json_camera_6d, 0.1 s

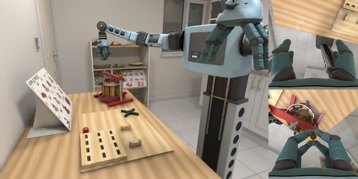R -226 -233 1224, 0 96 26, -90 -11 41, 0, tips 18 -6 130, 19 8 131, -19 8 131, -19 -7 131. L 233 -70 394, 0 96 28, -51 -24 82, 112, tips 19 66 131, 19 -66 131, -19 -66 131, -19 66 131. Base. Camera 1212, 0 -96 -28
{"right": {"position": [-0.226, -0.233, 1.224], "rotation": [-0.426, 0.239, -0.873, -0.905, -0.111, 0.411], "gripper": 0.000, "thumb": [0.018, -0.006, 0.130], "index": [0.019, 0.008, 0.131], "middle": [-0.019, 0.008, 0.131], "ring": [-0.019, -0.007, 0.131]}, "left": {"position": [0.233, -0.070, 0.394], "rotation": [-0.858, 0.145, -0.493, -0.514, -0.242, 0.823], "gripper": 0.112, "thumb": [0.019, 0.066, 0.131], "index": [0.019, -0.066, 0.131], "middle": [-0.019, -0.066, 0.131], "ring": [-0.019, 0.066, 0.131]}, "base": [0.000, 0.000, 0.000]}

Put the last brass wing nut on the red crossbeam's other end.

{"right": {"position": [-0.234, -0.202, 1.282], "rotation": [-0.543, 0.234, -0.807, -0.840, -0.156, 0.520], "gripper": 0.000, "thumb": [0.018, 0.005, 0.125], "index": [0.019, -0.009, 0.122], "middle": [-0.019, -0.011, 0.121], "ring": [-0.019, 0.011, 0.121]}, "left": {"position": [0.233, -0.070, 0.395], "rotation": [-0.858, 0.147, -0.492, -0.514, -0.241, 0.824], "gripper": 0.112, "thumb": [0.019, 0.066, 0.131], "index": [0.019, -0.066, 0.131], "middle": [-0.019, -0.066, 0.131], "ring": [-0.019, 0.066, 0.131]}, "base": [0.000, 0.000, 0.000]}
